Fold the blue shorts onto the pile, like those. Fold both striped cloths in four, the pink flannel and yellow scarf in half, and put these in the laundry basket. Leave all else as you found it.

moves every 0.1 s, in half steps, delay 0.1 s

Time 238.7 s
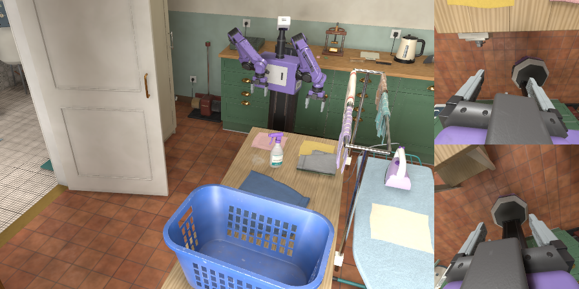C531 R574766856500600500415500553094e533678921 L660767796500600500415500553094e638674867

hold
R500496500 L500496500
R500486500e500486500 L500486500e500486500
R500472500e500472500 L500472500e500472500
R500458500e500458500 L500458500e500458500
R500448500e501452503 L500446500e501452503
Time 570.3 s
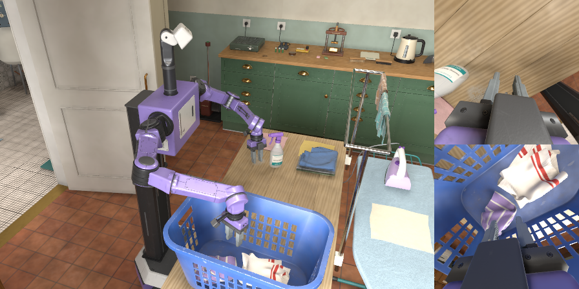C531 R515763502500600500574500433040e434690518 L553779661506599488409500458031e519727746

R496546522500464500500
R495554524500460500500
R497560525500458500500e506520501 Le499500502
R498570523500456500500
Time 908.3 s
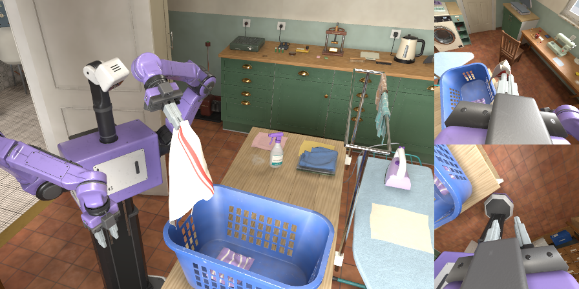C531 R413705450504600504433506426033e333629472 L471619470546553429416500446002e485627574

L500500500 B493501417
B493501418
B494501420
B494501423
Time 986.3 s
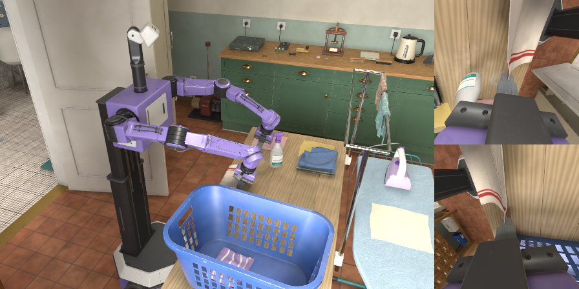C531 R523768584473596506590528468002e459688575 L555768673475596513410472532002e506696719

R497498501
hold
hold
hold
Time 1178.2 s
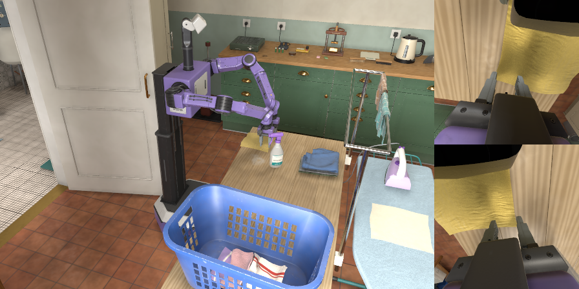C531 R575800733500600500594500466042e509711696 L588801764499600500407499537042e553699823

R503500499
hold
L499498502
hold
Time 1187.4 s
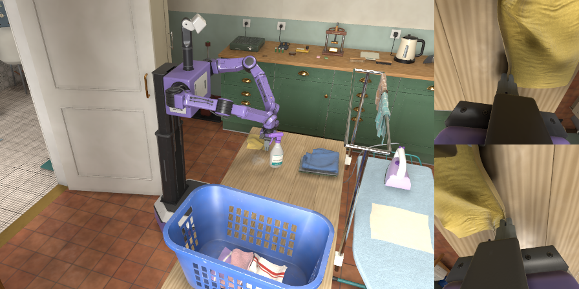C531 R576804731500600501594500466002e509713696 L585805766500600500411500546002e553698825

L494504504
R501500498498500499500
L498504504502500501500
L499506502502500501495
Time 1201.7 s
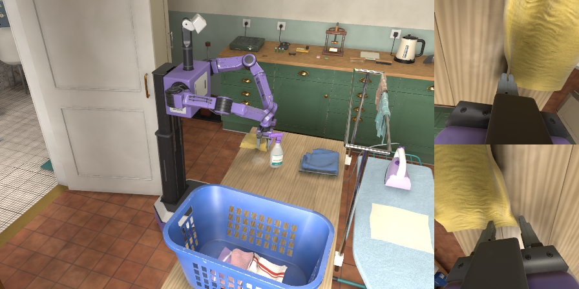C531 R571803732500600500597500476052e508710693 L581804769497600501406497534002e553695825

R500514500500500500497
R500508500
hold
R499502502500500500495
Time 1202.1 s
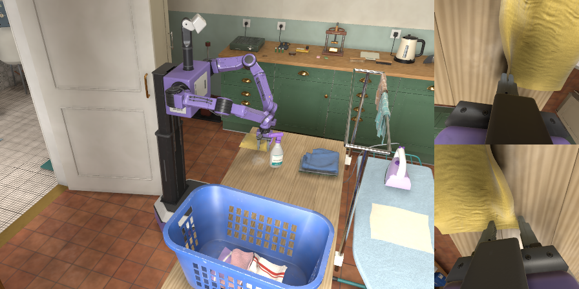C531 R571805732500600500597500476049e508711694 L581804769497600501406497534002e553695825

R497502501
R495502502500500500495
R493502501
R493502501500500500495
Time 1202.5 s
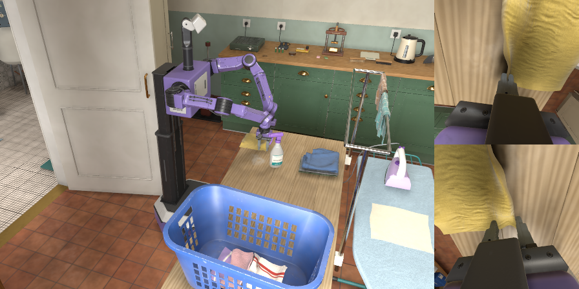C531 R570805732500600500597500476039e508710693 L581804769497600501406497534002e553695825

R493502501
R493502501500500500496
R493502501
R493502501500500500495
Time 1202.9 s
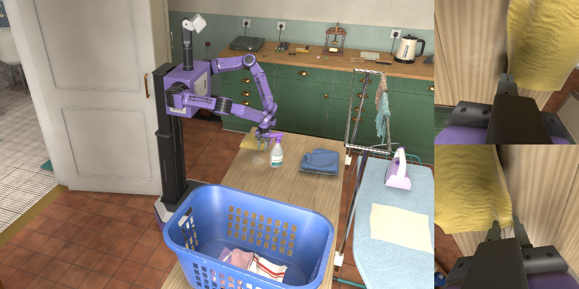C531 R569805732500600500597500476030e507710693 L581804769497600501406497534002e553695825

R493502501
R495502502500500500495
R495502502
R493502501500500500495
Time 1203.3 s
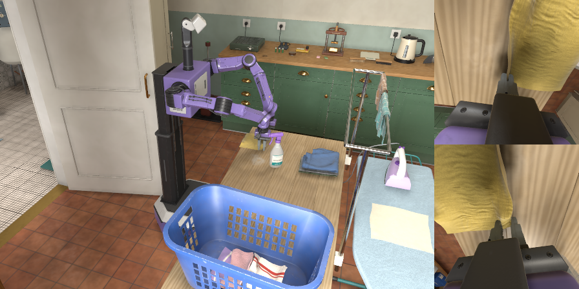C531 R568805733500600500597500476021e507709692 L581804769497600501406497534002e553695825

R493502501
R493502501500500500495
R493502501
R493502501500500500497
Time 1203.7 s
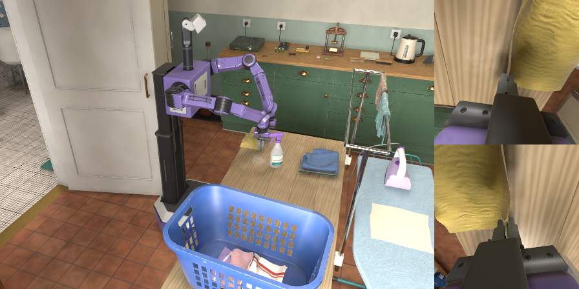C531 R567805733500600500597500476011e507709692 L581804769497600501406497534002e553695825

R493502501
R493502501500500500497
R493502501
R493502501
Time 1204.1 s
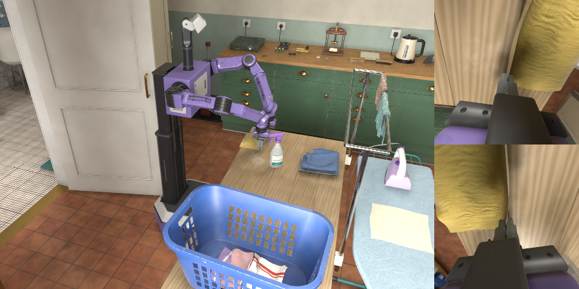C531 R566805733500600500597500476006e507708691 L581804769497600501406497534002e553695825

hold
R497502501
hold
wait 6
R492492503499500497500 L495492502498500495500
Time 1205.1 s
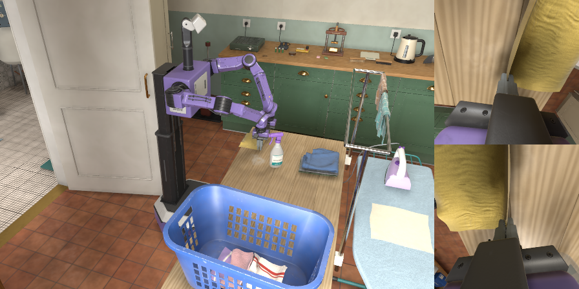C531 R565805733500600500597500476006e507708691 L581804769497600501406497534002e553695825

R486480507499500493500e493478486 L487484505496500489500
R483472508497500488500e490468482 L479478508494500484500
R481470509497500483500e489464482 L477476507493500481500
R481472507494502480500 L479476508492500479500
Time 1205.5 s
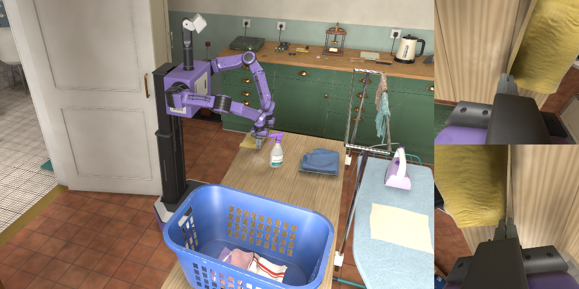C531 R563802735505600499597495476006e505702688 L578801770505600498406505534002e551687827

R481474507493504477500 L480474506491500476500
R481478507492504474500 L480474506490500473500
R479478508493504472500 L479474508491500472500e459430459
R477478507492502470500 L476476509492500470500e452434447
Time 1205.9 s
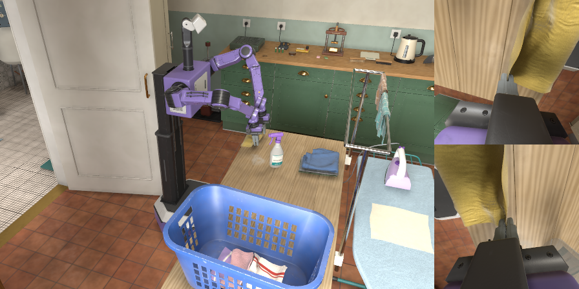C531 R560797736521598494594479475006e503693688 L575797771521598493408522533002e545675822

R477480507492502470500 L475480511490500469500
R479486508491502467500e498470514 L475486511490500469500
R479490508491504467500e501482516 L476490509487500470500
R479494508491504467500 L479494508487500470500
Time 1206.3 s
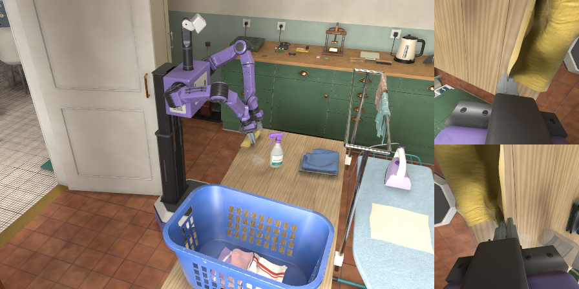C531 R555794737540591488588459475006e503687690 L570793773539591487414541531002e541669819

R480496510490504469500 L480496506486500467500
R481500509490504469500 L478498505488500468500
R480502506490504469500 L478502505488500468500
R480508506491504472500 L480508506489500471500
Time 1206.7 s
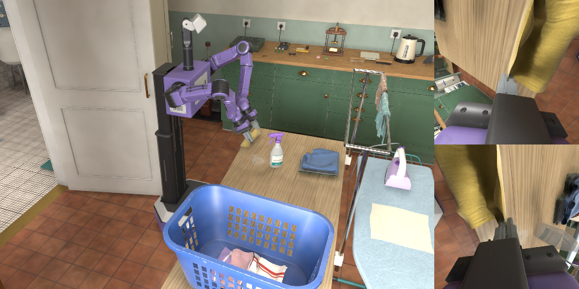C531 R551793739557580482577440476006e505687695 L566793774556580480425560528002e545675822

R481512507492504474500 L482514505490500473500
R483516508492504474500 L484516506489500475500
R486518507491504476500e520542533 L484518506491500476500
R487520505493504477500 L485522504491500476500
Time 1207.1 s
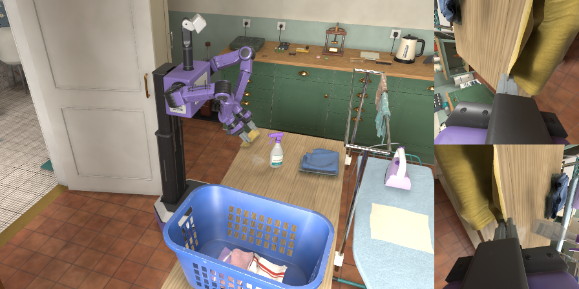C531 R548795740568570477566428478006e508691700 L563795775568570476434572524002e548682820

R488522503494504480500 L488522503492500479500
R492516503495502487500 L492516503495500487500
hold
R499500502499500497500
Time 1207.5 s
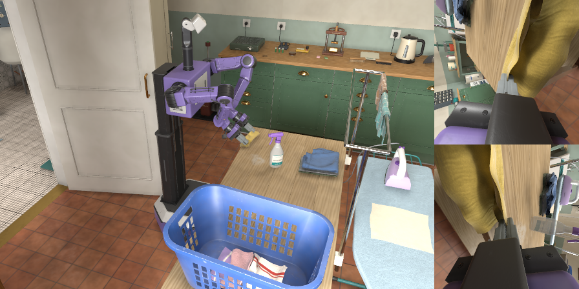C531 R546799741576559473556419480006e511699706 L560799776576559473445581520002e550693816

hold
L498500499
R501498498 L501498498
R511492496503500508500 L508492497503500508500
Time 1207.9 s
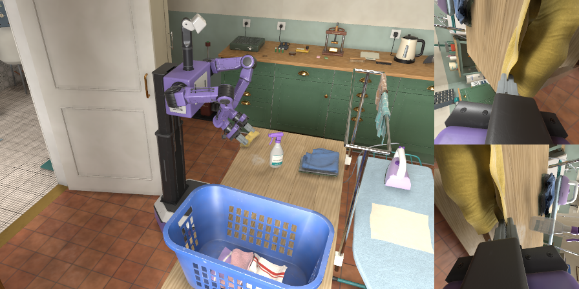C531 R546799741576559473555419480006e511699706 L560799776576559473445581520002e550693816

R521484492506500516500 L518486495506500516500
R527478490509500524500 L524482491509500524500
R529480489510500527500 L527482490510500527500
R531486490511500529500 L529486489509500528500
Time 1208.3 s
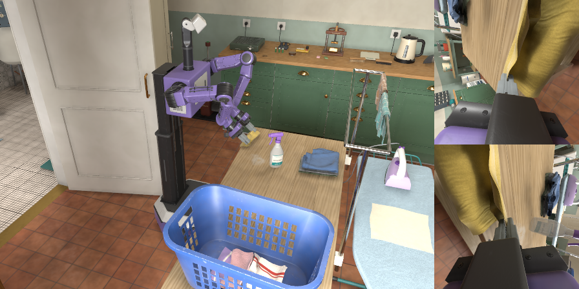C531 R550796739569568475564426477006e508692700 L563796775569568475436574523002e548683819

R532494488511500529500 L529494489511500529500
R532498488512500532500 L531500490514500533500
R532500488513500534500e486490469 L531502490514500537500
R532500488514500537500e488496473 L531504490513500539500
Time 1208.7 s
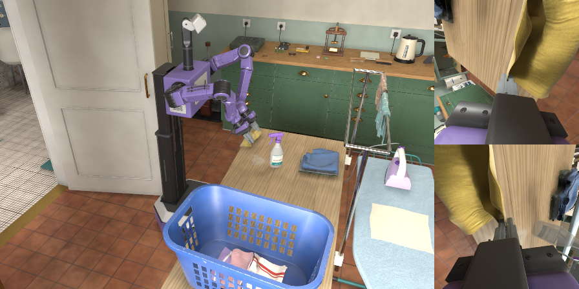C531 R556795737554582480577442472006e505688695 L569795773555581481424558528002e544674820

R529502489514500537500e492508474 L527506490513500539500
R526506492513500534500e498516481 L525508489513500534500e451474416
R521510492511500529500 L525506485509500528500e472494441
R519512493510498527500 L523510484508500526500e513520500
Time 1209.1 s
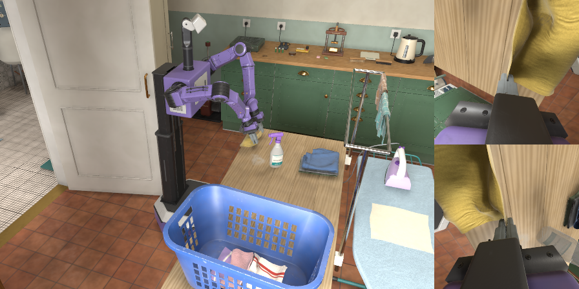C531 R561796735534593487587464468006e504690691 L574797772534593489412536532002e537670808

R519516493511498529500 L519518487509500528500e556550561
R520522496513500530500 L519524493510500531500
R520524496511500529500 L521524497510500531500
R519524493510500527500 L520522496509500528500
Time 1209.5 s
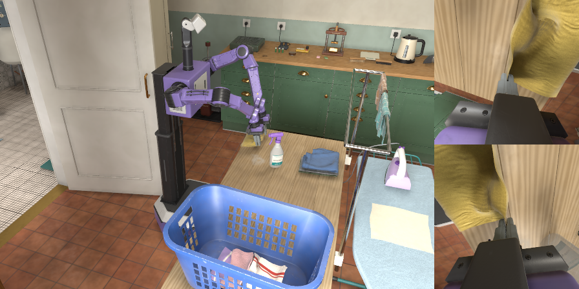C531 R565799734516598494593483466006e505699690 L579800769517598495407518533002e547681819

R517522492509500524500 L518520495508500526500
R512520492508500521500 L514518493508500521500
R508514497 L508512497505500513500
R503506499502500505500
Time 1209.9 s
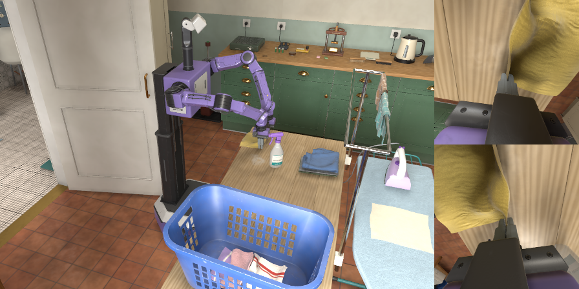C531 R568803733501600500594499466006e507706692 L582804768501600500406501534002e551691821

R499500502
hold
hold
hold
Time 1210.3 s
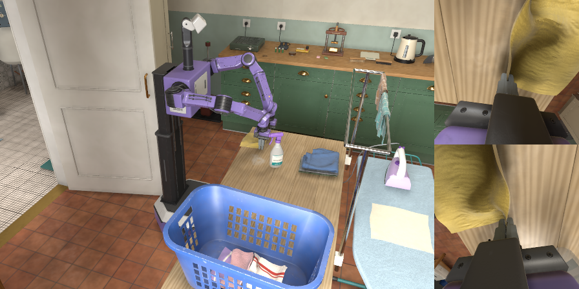C531 R568803733500600500594500466006e507707692 L582804768501600500406500534002e551691821

R500502500 L495504502
L489504506499500502510
L489504506500500500505
R500500500500500500512 L494502504500500500516
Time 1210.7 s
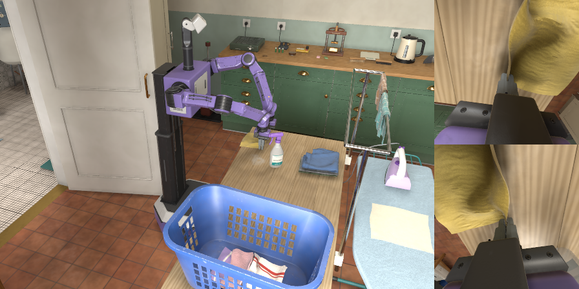C531 R568804733500600500594500466006e507707692 L581804769500600500406500534002e551691821

R503500499 L502500501
R509500495500500500524 L510500498500500500523
R513498495 L516498494
R516498494 L517496492
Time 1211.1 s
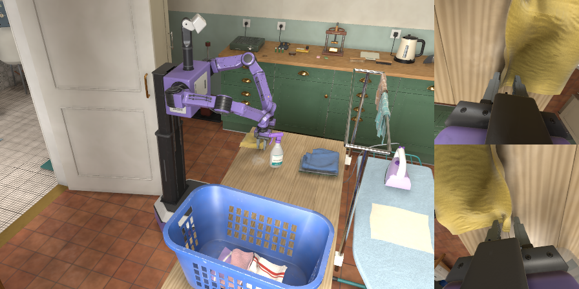C531 R568804733500600500594500466032e507707692 L581805769500600500406500534033e551691822

L511496494e507518514
Le512530532
Le514538542
R502494501500500500511 L502494501500500500511e511534538
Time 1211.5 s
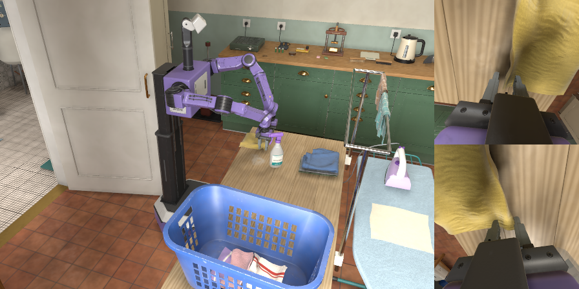C531 R570803732500600500594500466032e508708693 L583804768500600500406500534033e553696826

R507476499 L507474499
R507458499498500495500 L508454497498500495500
R496444505494500484500e489448482 L495442502495500482500
R480442510489500471500 L479440508489500471500
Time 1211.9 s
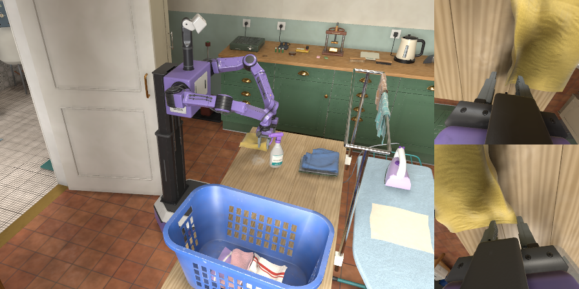C531 R572800732501600500594499466043e507705693 L585800768501600500406501534044e554696829

R465450519487500466500 L463450514487500466500e476414529
R457464522486500463500 L455464517486500463500e471420515
R453482525486500463500 L451482519486500463500e471434500
R454494523486500463500 L451496519486500463500e480456500
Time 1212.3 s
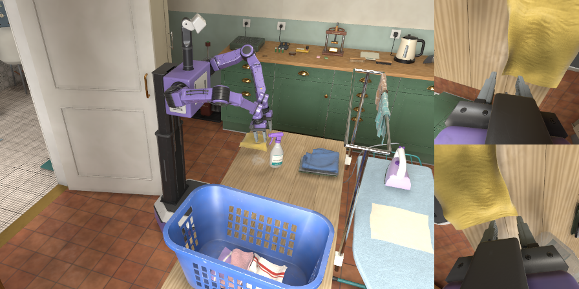C531 R565790735525596491591474467043e503688691 L578790770525596491409526532044e548678834

R452500524486500463500 L449500520486500463500e491482505
R449500525486500463500 L447502520487500461500e504506511
R448500527485500460500 L447500520485500460500
R448500527485500460500e514494555 L448500518485500460500
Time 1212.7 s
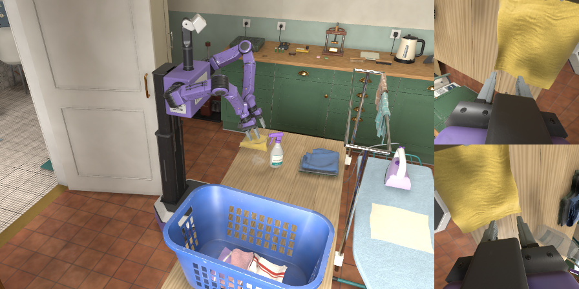C531 R556790740547586483581450471043e504680701 L568790775548587484419550530044e548678836

R446502526487500461500 L446500517485500460500
R444504525487500461500 L443504518485500460500
R439510527487500461500e525538575 L438510520484500462500
R437518531487500461500e530572564 L436518524484500462500
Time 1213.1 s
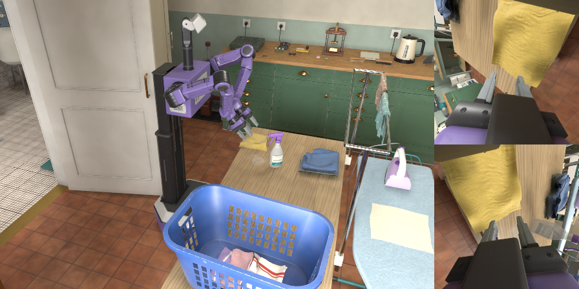C531 R546790744567570476566428477043e507683713 L558790778568570476434572524044e552688831

R438524529486502463500e530600554 L438524524486500463500e521628470
R444528525486502463500e525614547 L444530521486500463500
R456532519488500464500e515614549 L458534516488500464500
R471536515488500464500 L471538511488500464500
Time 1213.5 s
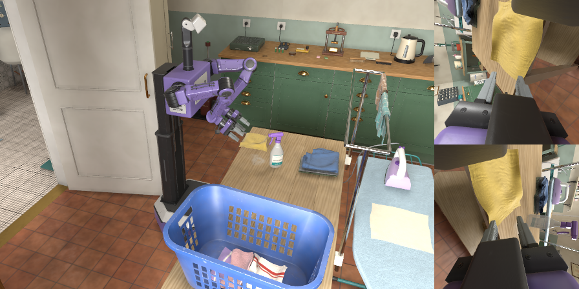C531 R534795749581550470547413483043e512702723 L547795782582550470453587516044e554712828

R485542509487500466500e497610536 L486542507488500464500
R496546505488500468500e491616511 L494546504489500466500
R500544500490500473500e486606496 L500542500491500472500
R506534496491498476500e485582489 L503534497493500477500
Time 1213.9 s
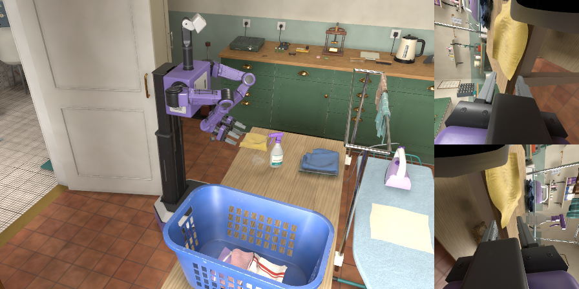C531 R532803751590529467527404490043e511722727 L544803783590528468473596509044e550735831

R513520495494498484500e489552486 L513522495496500485500
R524510491497500492503e495526478 L523512493497500492500
R536504488498500495500e499510469 L534506487498500495500
R540504485e500506467 L537504486
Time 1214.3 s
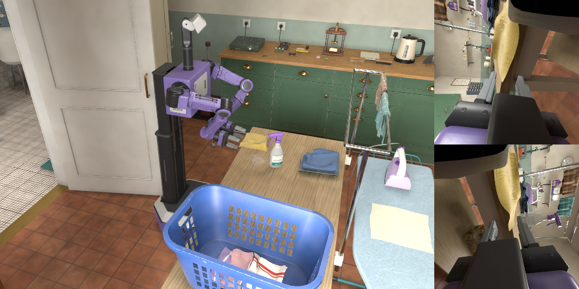C531 R534806750592519467518402494046e509729725 L546806782593519467482598507044e548739831

R527502488 L527502490
hold
L502500501500500500500
hold
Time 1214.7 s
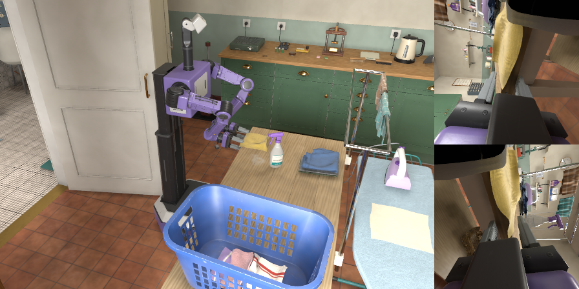C531 R539807748593518467516402494046e509730721 L551807780593517467484598506044e549736827

hold
hold
hold
hold
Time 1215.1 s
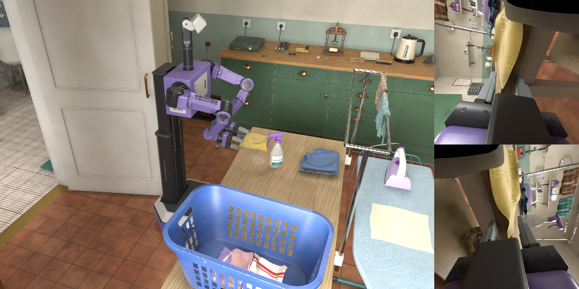C531 R539807748593518467516402494046e509730721 L551807780593517467484598506044e549736827

hold
R500494500499500497487e499504488 L500492500499500497488
R500488500499500497477e498508481 L500486500499500497478
R496486498499500497500e496510474 L497486501499500497500
R496486500499500497488e497508477 L497488501501500498490
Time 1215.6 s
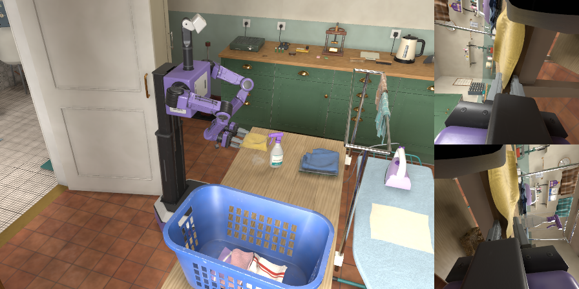C531 R539806748593516467515401494023e509731718 L551806781593516467485599506022e549735828

R497490501501500503500e500498485 L497494501501500503500
R502496501502500505488e503488493 L500496500501500507488
R502502501503500508500e503488493 L500502500501500507500
L498504499502500505500
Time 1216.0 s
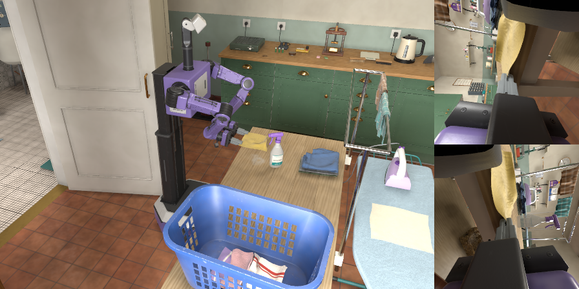C531 R539804748592518467517402494002e509730716 L551804781593518467483598506002e550733828

R498504499e500502491 L498504499
Re499502493 L500502500501500503500
hold
hold
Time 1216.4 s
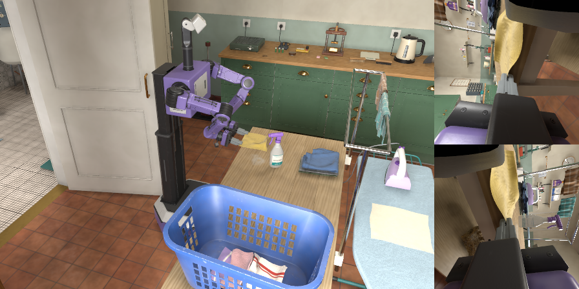C531 R539805748592520467519402493002e509731715 L551805781592520467481598507002e550733827

hold
R505486498504500511500 L505488498504500511500
R511474496508500521500 L511476496508500521500
R516464494509500528500 L516466494510500527500
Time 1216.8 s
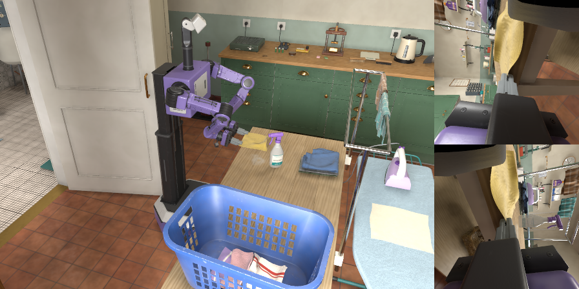C531 R539803748591524467522403492002e510725714 L551804781591524467477597508002e552727825

R519466493511500529500 L517464492511500529500
R523466489511500529500 L524466491511500529500
R527466488511500529500 L527466488511500529500
R533466486512500532500e489426447 L533468486512498532500
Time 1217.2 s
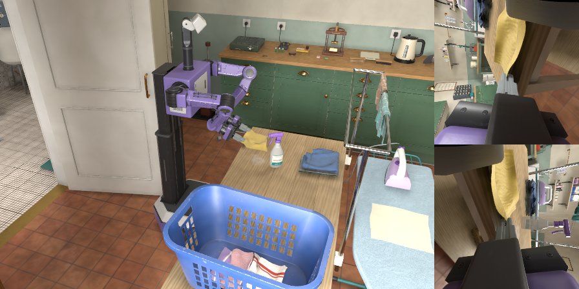C531 R543797746585543469540410486002e512709709 L555797779585542469460591514002e553705821

R535466485513500534500 L534466485513498534500
R534466485513500534500 L532464484513500534500
R528462487513500534500 L528462487514500537500
R523460489514500537500 L523462489513500539500
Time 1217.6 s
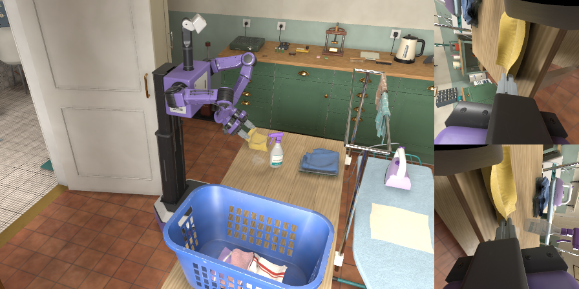C531 R549791744574562473558421479002e508696698 L561791776575561474443579521002e549683824

R522458490513500539500 L521460488513500539500
R520456490515500540500 L518458489515500540500
R518456490516500538500e467470452 L516456490515500540500
R515454491516500538500e471478458 L510454492515500540500
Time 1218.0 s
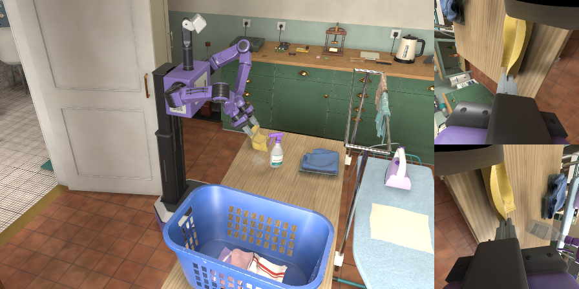C531 R554783742556580479575440473002e502687688 L566783775557580481425560527002e541667830

R507452494514498537500e476482467 L505452494513500539500
R499446497514498537500e479482475 L500446496511500538500
R491444500514500537500e481484480 L492442498511500538500
R485444504512500536500e484486486 L484442501512500536500e495496553
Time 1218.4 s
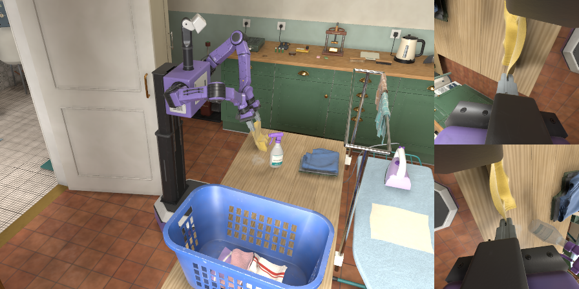C531 R554773741535593487587462468002e497684682 L567773773536592488413538531002e533657832

R479446508513500534500e487490490 L475448506512500536500
R473454510512500532500e492492494 L472456509513502534500
R469462510511500529500e495496496 L466464511512502532500
R461472513507500523500 L456472515511502525500
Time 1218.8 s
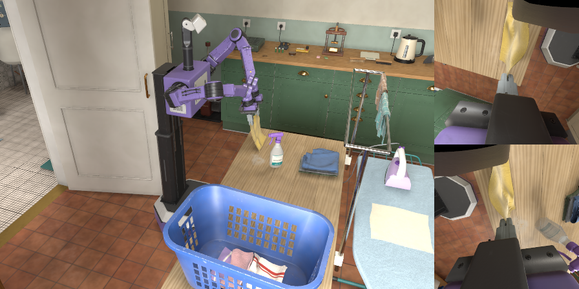C531 R551764742517598494592482466002e495682681 L563764774518598494407519533002e534658840

R448478518506500520500 L445480519507500519500
R435482523504500515500 L434484524506500516500
R429486525505500513500 L430488527505500513500
R450492517 L450492519505500509500
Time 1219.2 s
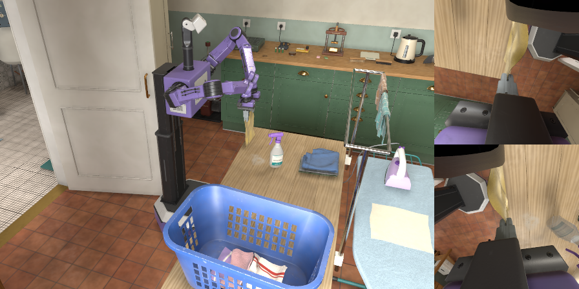C531 R541759746503600499594497466002e493679680 L552760778503600499406504534002e532657846

R476498509502500505500
hold
L503502499501500503500
hold
